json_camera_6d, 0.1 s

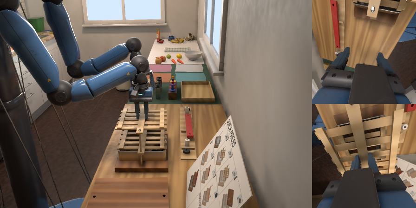R -59 49 1192, 3 92 40, 100 -1 -4, 25. L -58 -75 1394, 21 90 38, -98 18 12, 84. Base. Camera 709, -3 -92 -40
{"right": {"position": [-0.059, 0.049, 1.192], "rotation": [0.036, -0.397, 0.917, 0.999, -0.012, -0.044], "gripper": 0.025}, "left": {"position": [-0.058, -0.075, 1.394], "rotation": [-0.035, 0.395, -0.918, -0.976, 0.182, 0.116], "gripper": 0.084}, "base": [0.000, 0.000, 0.000]}

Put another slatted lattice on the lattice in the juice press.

{"right": {"position": [-0.059, 0.062, 1.197], "rotation": [0.036, -0.397, 0.917, 0.999, -0.012, -0.044], "gripper": 0.000}, "left": {"position": [-0.058, -0.075, 1.394], "rotation": [-0.035, 0.395, -0.918, -0.976, 0.182, 0.116], "gripper": 0.084}, "base": [0.000, 0.000, 0.000]}
